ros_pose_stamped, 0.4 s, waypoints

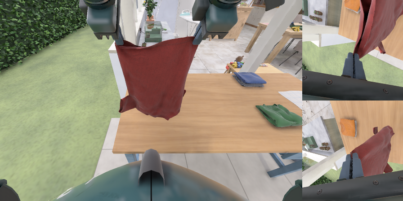R 473 -136 1276, 62 1 -79, -79 0 -62, 3. L 471 95 1275, 62 -1 -79, -79 1 -62, 2. Base. Head 0 45. Camera 111 0 1376, 71 0 -70, 0 -100 0
right_pose: {position: {x: 0.4732, y: -0.1358, z: 1.2760}, orientation: {x: -0.668, y: 0.669, z: -0.228, w: 0.234}}
right_gripper: {position: 0.0033}
left_pose: {position: {x: 0.4715, y: 0.0945, z: 1.2752}, orientation: {x: -0.664, y: 0.673, z: -0.232, w: 0.230}}
left_gripper: {position: 0.0018}
base: {forward: 0.0000, left: 0.0000, turn_left: 0.000}
head: {pan: 0.001, tilt: 0.779}

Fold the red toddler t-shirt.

right_pose: {position: {x: 0.4732, y: -0.1396, z: 1.2761}, orientation: {x: -0.668, y: 0.669, z: -0.228, w: 0.234}}
right_gripper: {position: 0.0021}
left_pose: {position: {x: 0.4714, y: 0.0986, z: 1.2754}, orientation: {x: -0.664, y: 0.673, z: -0.232, w: 0.231}}
left_gripper: {position: 0.0005}
base: {forward: 0.0000, left: 0.0004, turn_left: 0.000}
head: {pan: 0.001, tilt: 0.795}
